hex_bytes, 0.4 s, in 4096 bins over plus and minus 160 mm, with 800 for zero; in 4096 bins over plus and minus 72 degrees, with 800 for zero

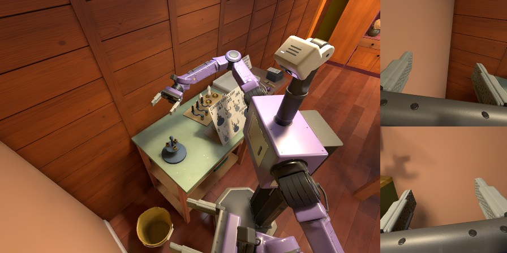R -156 548 657, -46 7 -88, -88 -19 44, 94. L -31 456 120, -94 7 32, 33 13 94, 94. Base. Camera 1001, -3 72 69, 100 4 0

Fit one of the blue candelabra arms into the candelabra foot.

7FE8028138008008000007FB7F77F18008008000008B87FD7C9
